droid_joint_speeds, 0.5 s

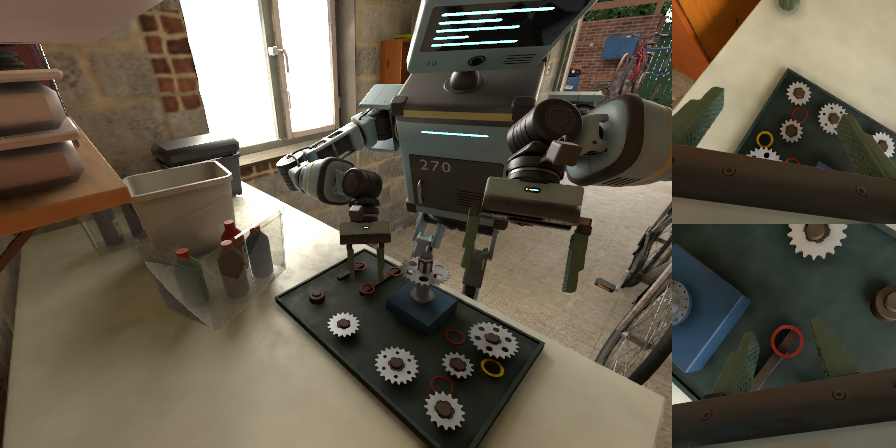R joints 92 34 -74 112 -130 74 44, 541 -65 55, 47 30 -83, 53 -85 0, 51. L joints 117 41 -79 105 -124 84 65, 631 202 223, 67 4 -74, 5 -100 0, 110. Torso joints 414. Base. Camera 1036 187 480, -74 -49 -46, -53 85 -5

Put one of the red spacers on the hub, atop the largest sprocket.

[-0.08, -0.01, -0.04, -0.03, -0.09, -0.07, 0.00, 0.53, 0.00, 0.00, 0.00, 0.00, 0.00, 0.00, 0.00, 0.00, 0.000, 0.000, 0.000, 0.000]
